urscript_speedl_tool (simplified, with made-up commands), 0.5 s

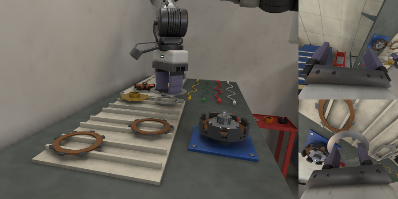R 58 127 595, 0 100 0, -54 0 84, 49. L 460 -92 284, 0 100 0, -96 0 29, 94. Base. Camera 249, 1 27 96, 100 -2 0

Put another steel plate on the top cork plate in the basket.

right: speedl(in_tool([-0.084, -0.222, 0.004, 0.00, 0.00, -0.28]), a=5)
right: rq_move(108)
left: speedl(in_tool([0.000, 0.000, 0.000, 0.00, 0.00, 0.00]), a=5)
left: rq_move(0)
set_base([0.000, 0.000, 0.000])
